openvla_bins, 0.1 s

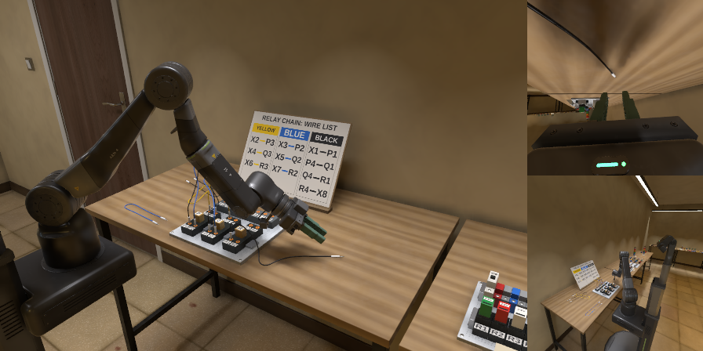R 161 169 1132, 80 60 4, 25 -39 89, 26. Base. Camera 677, -5 -92 -39

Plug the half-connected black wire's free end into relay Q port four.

134 135 129 128 130 127 48 128 128 128
